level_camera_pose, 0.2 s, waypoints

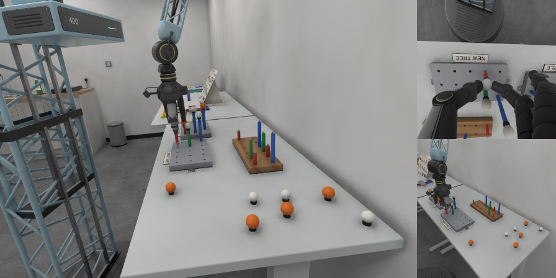R -153 246 926, 1 100 6, -7 -6 100, 14, tips 0 -18 174, 30 97 176, 0 19 177, -30 94 176. Camera 364, -3 32 95, 100 8 0
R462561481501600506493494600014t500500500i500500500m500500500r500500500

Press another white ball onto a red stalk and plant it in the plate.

R462563481500600506493494600000t500535480m500447463
